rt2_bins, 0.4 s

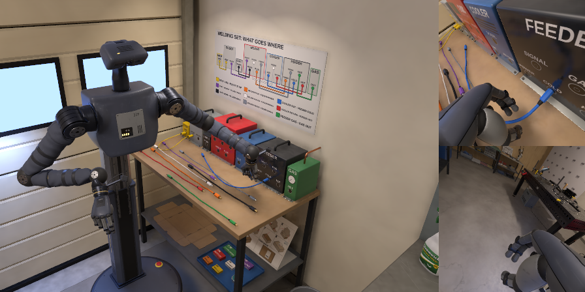R 289 -200 985, 16 11 -98, 86 -50 9, 23, tips 15 28 124, 24 66 125, 6 66 125, -10 40 66, -21 39 59. L 253 643 904, 26 15 -95, 93 -30 21, 23, tips 15 -28 124, 24 -66 126, 6 -66 125, -10 -40 66, -21 -39 60. Base. Camera 1451 -596 1938, -70 57 -44, 62 78 3

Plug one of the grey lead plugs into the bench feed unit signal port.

0 128 128 128 128 128 128 193 128 128 128 128 128 128 128 128 128 128 128 128 128 128 128 130 117 127 133 137 70 193 128 128 128 128 128 128 128 128 128 128 128 128 128 128 128 128 128 128
